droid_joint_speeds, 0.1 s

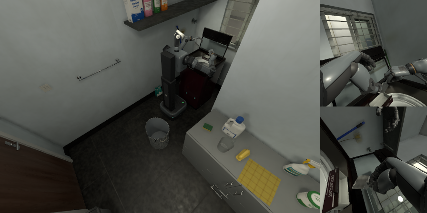R joints 29 66 -42 104 -2 5 41, 662 -157 217, 74 28 -61, 25 73 64, 0, tips 17 37 123, 23 46 120, 6 57 124, -14 42 56. L joints 31 13 -11 128 42 -72 22, 556 -1 362, 25 -66 -71, -72 37 -59, 53, tips 17 -12 124, 27 -82 125, 6 -81 125, -16 -82 121. Torso joints 693. Base. Camera -1087 -1054 1301, 36 49 -79, 75 -66 -8

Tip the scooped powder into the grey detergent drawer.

[0.24, 0.08, -0.22, -0.35, -0.13, 0.80, -0.27, 1.00, 0.000, 0.000, 0.000, 0.000, 0.000, 0.000, 0.000, 0.000, 0.000, 0.000, 0.000, 0.000, 0.00, 0.00, 0.00, 0.00, 0.00, 0.00, 0.00, 0.44, 0.000, 0.000, 0.000, 0.000, 0.000, 0.000, 0.000, 0.000, 0.000, 0.000, 0.000, 0.000, 0.000, 0.000, 0.000, 0.00]
